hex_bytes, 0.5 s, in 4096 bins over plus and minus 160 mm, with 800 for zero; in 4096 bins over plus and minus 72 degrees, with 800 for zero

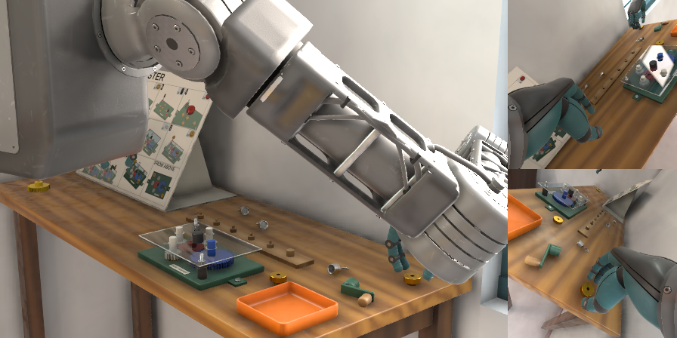R 253 448 1132, 0 100 -1, -62 1 78, 37, tips 15 21 124, 24 73 125, 6 73 125, -10 40 66. L -262 336 1401, 0 100 0, -96 0 -28, 16, tips 15 -25 124, 15 -69 125, 6 -43 74, -10 -40 66. Base. Camera 1278, 0 24 97, 100 1 0

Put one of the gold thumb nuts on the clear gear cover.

80381C893800800800C527F682C8008007B18017FF7C1800800800800800800800800800800D47800800800800800800800800800800800800800800800
